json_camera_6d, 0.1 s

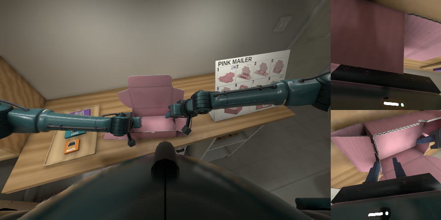R 30 29 576, -43 25 87, -90 -5 -43, 38. L -165 57 624, -4 2 100, -100 5 -4, 2. Base. Head 0 50. Camera 532, 0 -65 -76
{"right": {"position": [0.030, 0.029, 0.576], "rotation": [0.061, 0.966, -0.250, -0.900, -0.055, -0.433], "gripper": 0.038}, "left": {"position": [-0.165, 0.057, 0.624], "rotation": [0.047, 0.999, -0.017, -0.998, 0.046, -0.042], "gripper": 0.002}, "base": [0.000, 0.000, 0.000], "head": [-0.001, 0.872]}

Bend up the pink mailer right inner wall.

{"right": {"position": [0.026, 0.032, 0.586], "rotation": [0.059, 0.979, -0.194, -0.942, -0.010, -0.336], "gripper": 0.034}, "left": {"position": [-0.166, 0.067, 0.635], "rotation": [0.040, 0.999, -0.024, -0.999, 0.039, -0.038], "gripper": 0.000}, "base": [0.000, 0.000, 0.000], "head": [0.002, 0.869]}
